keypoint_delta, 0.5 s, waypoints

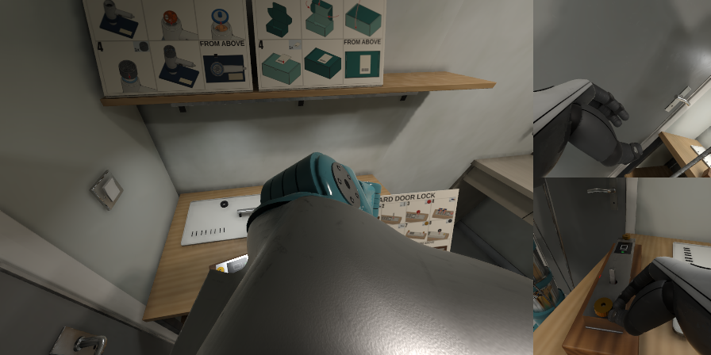R 90 652 372, 10 76 -64, -99 1 -16, 0, tips 15 37 123, 17 50 122, 7 44 63. L -158 606 -321, -10 18 98, 99 1 10, 38, tips 15 -20 124, 21 -74 125, 4 -74 125. Base. Head -76 40. Camera 1557, 0 65 76, 100 0 0

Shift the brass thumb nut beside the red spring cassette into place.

R499499498522500503479499496t500484502i498521504m500500508 L500500499504500501495500500t500501500i500500500m500500500 B500500500
